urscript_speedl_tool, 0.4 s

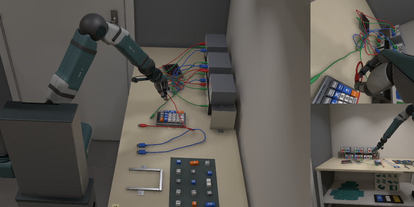R 50 1074 1486, 27 94 -20, 38 8 92, 1, tips 12 36 124, 19 59 126, 7 45 62. Base. Camera 1184, 0 60 80, 100 0 0

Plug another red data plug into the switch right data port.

speedl(in_tool([-0.022, 0.082, 0.028, -0.46, -0.88, -0.52]), a=5)
rq_move(255)
set_thumb([0.000, 0.000, 0.000])
set_index([0.000, 0.000, 0.000])
set_middle([0.000, 0.000, 0.000])
set_base([0.000, 0.000, 0.000])
